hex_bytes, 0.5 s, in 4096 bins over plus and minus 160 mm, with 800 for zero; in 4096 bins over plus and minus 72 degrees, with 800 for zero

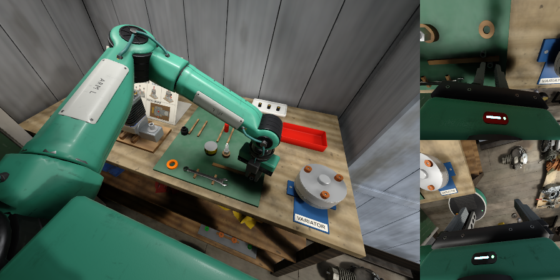R 519 295 81, 0 100 0, 93 0 -37, 110. L 145 507 312, 0 100 0, 82 0 -57, 22. Base. Head 22 46. Camera 548, 0 73 69, 100 0 0

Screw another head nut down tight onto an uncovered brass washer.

8008008008008008000008067FC8548067FB7FBCCC800800800800800
